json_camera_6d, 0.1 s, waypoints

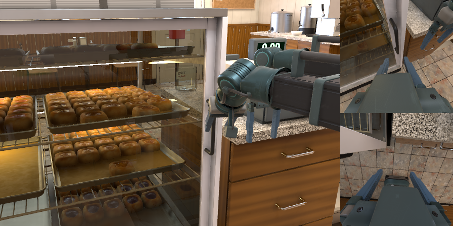R 281 71 998, 0 95 31, 92 -12 36, 80. L 128 38 876, -5 45 89, 100 -2 7, 42. Camera 1312, 0 -95 -31
{"right": {"position": [0.281, 0.071, 0.998], "rotation": [-0.380, -0.288, 0.879, 0.925, -0.120, 0.361], "gripper": 0.080}, "left": {"position": [0.128, 0.038, 0.876], "rotation": [-0.052, -0.893, 0.446, 0.997, -0.024, 0.067], "gripper": 0.042}}

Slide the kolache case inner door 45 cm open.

{"right": {"position": [0.281, 0.072, 0.998], "rotation": [-0.380, -0.289, 0.879, 0.925, -0.120, 0.361], "gripper": 0.080}, "left": {"position": [0.129, 0.033, 0.892], "rotation": [-0.050, -0.890, 0.453, 0.997, -0.022, 0.068], "gripper": 0.042}}
